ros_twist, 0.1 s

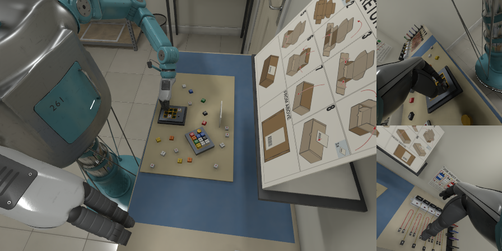R 472 -287 529, 0 0 -100, 100 0 0, 96, tips 15 -12 123, 21 106 124, 4 106 125. L 313 248 47, 0 0 -100, -24 97 0, 2, tips 15 -35 124, 16 -59 125, 7 -45 64. Base. Camera 628 -307 818, -20 52 -83, 95 32 -3

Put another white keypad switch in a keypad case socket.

right_twist: {linear: {x: 0.000, y: 0.000, z: 0.000}, angular: {x: 0.00, y: 0.00, z: 0.00}}
right_gripper: {position: 0.096}
right_thumb: {thumb_x: 0.000, thumb_y: 0.000, thumb_z: 0.000}
right_index: {index_x: 0.000, index_y: 0.000, index_z: 0.000}
right_middle: {middle_x: 0.000, middle_y: 0.000, middle_z: 0.000}
left_twist: {linear: {x: 0.005, y: -0.005, z: -0.019}, angular: {x: 0.00, y: 0.00, z: 0.00}}
left_gripper: {position: 0.000}
left_thumb: {thumb_x: 0.000, thumb_y: 0.000, thumb_z: 0.000}
left_index: {index_x: 0.000, index_y: 0.000, index_z: 0.000}
left_middle: {middle_x: 0.000, middle_y: 0.000, middle_z: 0.000}
cmd_vel: {linear: {x: 0.000, y: 0.000}, angular: {z: 0.00}}
